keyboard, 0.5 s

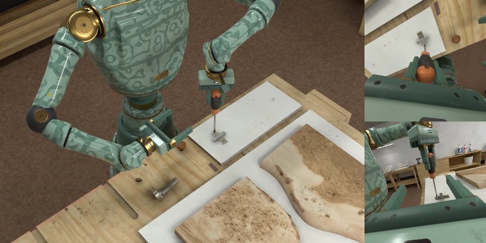R -30 1212 1112, 76 -10 64, 65 -1 -76, 96. L 93 1192 1186, 1 100 0, -100 1 -3, 32. Base. Camera 2274, -1 74 68, 100 1 0

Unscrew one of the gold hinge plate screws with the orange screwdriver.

L> s1 q57 x9
